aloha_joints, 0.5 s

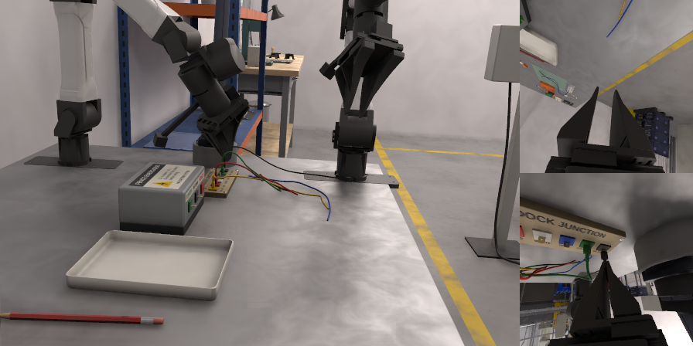R joints 76 0 126 27 64 -44, 95 34 903, -32 50 -81, -81 -58 -3, 3. L joints 5 -37 121 61 90 22, 263 266 1039, 58 -5 -81, -22 95 -21, 24. Camera 1118 141 1168, -96 -3 -28, -5 100 4
[0.093, -0.653, 2.114, 1.062, 1.578, 0.386, 0.31, 1.329, 0.000, 2.203, 0.473, 1.125, -0.768, 0.04]

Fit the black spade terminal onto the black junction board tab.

[0.093, -0.653, 2.114, 1.062, 1.578, 0.386, 0.31, 1.326, 0.008, 2.216, 0.452, 1.120, -0.764, 0.00]
